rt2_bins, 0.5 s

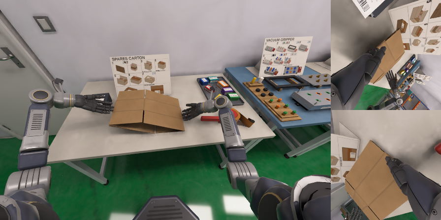R 597 -115 871, 19 98 -5, 37 -12 -92, 31, tips 56 104 74, 27 144 97, 5 155 100, -18 146 95, -40 122 85. L 587 267 984, 22 -97 13, -36 4 93, 30, tips 55 -104 74, 27 -144 97, 4 -155 98, -17 -147 95, -40 -123 85. Base. Head -3 47. Camera 112 -4 1374, 68 -4 -73, -5 -100 0

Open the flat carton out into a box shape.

0 128 128 128 128 128 128 184 128 128 128 128 128 128 128 128 128 129 127 129 128 128 128 128 127 130 128 129 127 182 128 128 128 128 128 128 128 129 129 128 130 129 128 128 128 128 128 128 128 128
